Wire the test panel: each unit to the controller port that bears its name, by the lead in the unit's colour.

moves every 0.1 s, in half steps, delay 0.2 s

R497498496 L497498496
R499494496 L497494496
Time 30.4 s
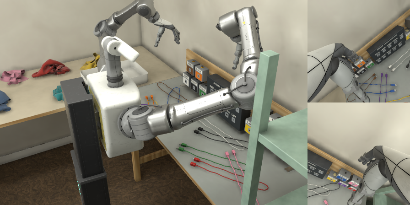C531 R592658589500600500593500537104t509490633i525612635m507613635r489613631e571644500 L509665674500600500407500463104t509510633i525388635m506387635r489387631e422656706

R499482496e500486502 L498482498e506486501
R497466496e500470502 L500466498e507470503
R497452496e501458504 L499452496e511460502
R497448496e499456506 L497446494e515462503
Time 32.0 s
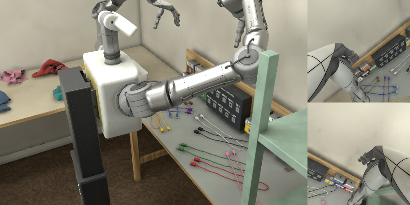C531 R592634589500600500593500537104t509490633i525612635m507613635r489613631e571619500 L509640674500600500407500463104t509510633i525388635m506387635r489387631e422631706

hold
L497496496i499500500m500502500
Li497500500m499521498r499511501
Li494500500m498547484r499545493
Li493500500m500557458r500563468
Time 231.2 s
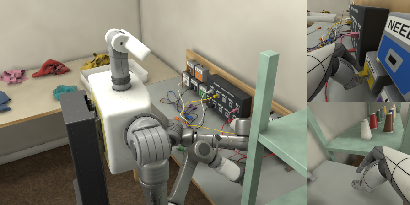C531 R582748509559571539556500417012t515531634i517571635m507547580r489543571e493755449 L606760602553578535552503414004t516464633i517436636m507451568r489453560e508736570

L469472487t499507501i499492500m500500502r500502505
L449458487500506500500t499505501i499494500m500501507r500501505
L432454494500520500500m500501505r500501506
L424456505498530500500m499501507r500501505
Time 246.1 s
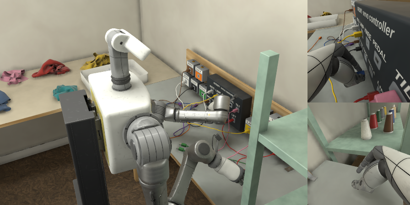C531 R582748509559571539556500417012t515531634i517571635m507547580r489543571e493755449 L583759638541588525553500415001t517461634i517437636m507451567r489453559e490732611

L500498500t501481493
L502498502t501482494
L507498503t501482493
Lt501481493
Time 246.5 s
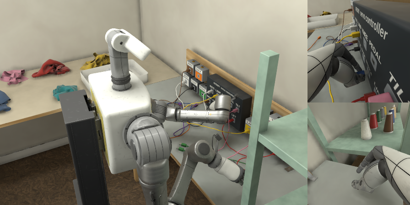C531 R582748509559571539556500417012t515531634i517571635m507547580r489543571e493755449 L583759639541588525553499415001t517461634i517437636m507451568r489453560e491732611

Lt502477491i504522491
Lt503474489i505526488
Lt503470487i506529486
L502498500t504464483i507534482
L508500501t505461480i508538479e511492504
L515500503t505461480
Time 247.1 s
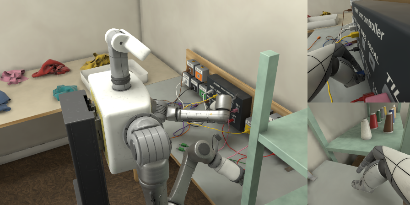C531 R582748509559571539556500417012t515531634i517571635m507547580r489543571e493755449 L584759639541588525553499415000t517461634i517437635m507451568r489453560e491732611

L513500504t505461480
L511502502t505462480
L511504502t505462480
L510504500t504462480i508538478
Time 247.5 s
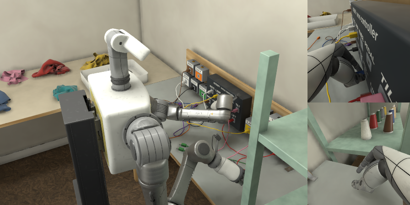C531 R582748509559571539556500417012t515531634i517571635m507547580r489543571e493755449 L585759639541588525553500415000t517460634i517437635m507451568r489453560e493730611

L510502500t504462480
L513502504t504462480
L513502504t504463480
Lt505462480
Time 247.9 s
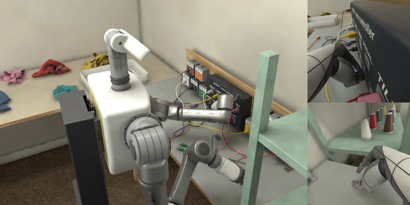C531 R582748509559571539556500417012t515531634i517571635m507547580r489543571e494755449 L586759640541588525553500415000t517459634i517436635m507451568r489453560e494730611

L504502499t505462480
L496500499t505463480
L496500499t505463480
L495500497t505462480
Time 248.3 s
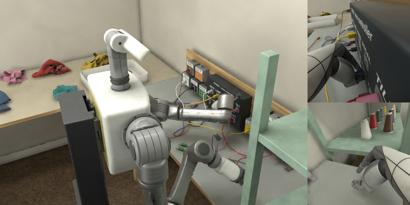C531 R582748509559571539556500417012t515531634i517571635m507547580r489543571e494755449 L586759640541588525553500415000t517459634i517436636m507451568r489453560e493730611

Lt505462480
Lt505462480
R496498499500498500500 Lt503471487i505530486
R489496506500490500500 L500500498t501490497i502511497
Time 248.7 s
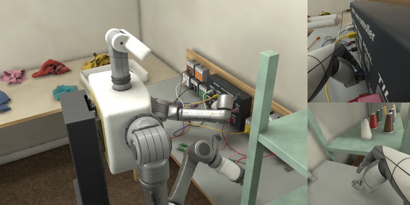C531 R582748509559571539556500417012t515531634i517571635m507547580r489543571e493755449 L586759640541588525553500415000t517459634i517436635m507451568r489453560e493731611

R478494514500482502500 Lt500501500i499500500
R473492519498474502500e516498467 L502500500i499499500
R473490521498468502500e525496455
R477490518498464502500e520494454 L500500498t500500499i500500499
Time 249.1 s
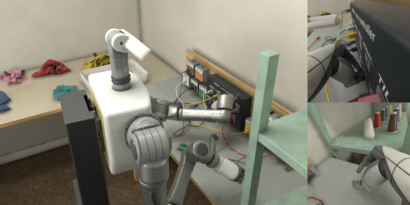C531 R578747512553572546566500425012t515531634i517571635m507547580r489543571e494755445 L586759640541588525553499415003t517462634i517434636m507451568r489453560e493731611

R476492516498464502500e517494456 L493494497t500502499i500498499
R476492516498464502500 L478478490t499508500i500494499m500501503r500502503
R476492516498462502500 L458458481502502498500t498508501i499493500m500501505r500501505
R478492516496462501500 L433448475506510491500i499497500m500501508r500501506e435516524
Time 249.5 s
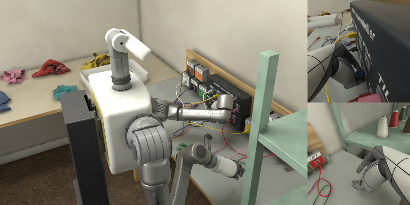C531 R573746517538573556583500444012t515531634i517571635m507547580r489543571e498754436 L584758639541588525553499415007t516464633i517431635m507452568r489454561e492731612

R478492516496464501500 L414444475509516482500t500502500i500501500r500501506e404518533
R477490518498464502500 L400448477511520480500i500502500m500499504r500501505e386518534
R475490521498464502500 L397452478511522480500m500500502r500502504e378512532
R476492523496464501500 L395458480510522478500m500500502e367502532
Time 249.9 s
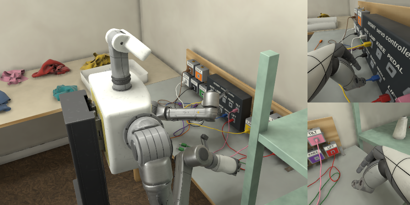C531 R567744521521575563595500469012t515531634i517571635m507547580r489543571e503751427 L568746634553581525544499410013t515470634i517428635m507453576r489455569e473735618

R473492521496466501500 L394462486508520476500m500500502e359492529
R473492521498474500500 L391466491508520476500m500500502r500500501e346480527
R475492521500482500500 L387468494508522478500m499500502e333464521
R484494513500490500500 L384474498506522477500e320442516
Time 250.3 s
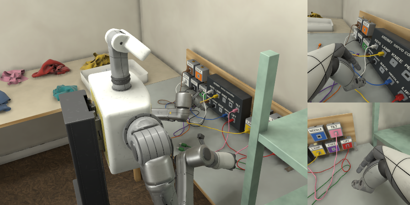C531 R561743526505577564600500492012t515531634i517571635m507547580r489543571e510749423 L546738631569569521529499404013t515470634i516429635m507453578r489457571e443734624

L387480502504520477500m500500501e311438487
L387486504504518477500e307436453
L389492505504518479500e313436419
L405500503503514485500e352440419
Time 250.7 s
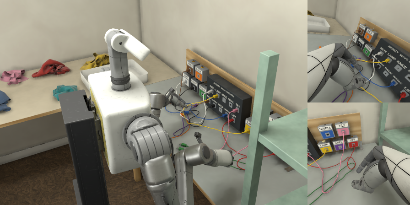C531 R559742528502577564600500497012t515531634i517571635m507547580r489543571e511748423 L523733631582556511514499401013t515470634i516429635m507453580r489457571e403721621

L425504501503508491500e395456425
L457504499e444480449
hold
hold
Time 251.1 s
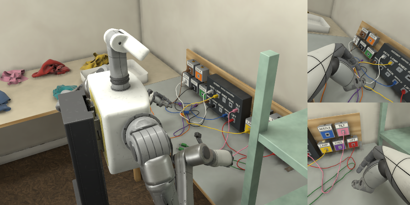C531 R559742528502577564600500497012t515531634i517571635m507547580r489543571e511748423 L507733631586550506507500400013t515470634i516429635m507453580r489457571e380711607

L500500500
hold
B500504501
B500510502
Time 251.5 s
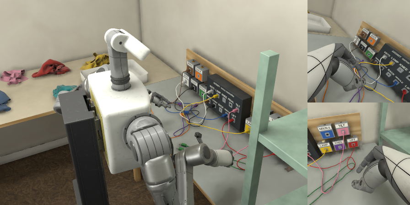C531 R559742528502577564600500496012t515531634i517571635m507547580r489543571e511748423 L507733632586550506507500400013t515470634i516429635m507453580r489457571e379712606

B500517503
B500523505
B500530507
B500537508
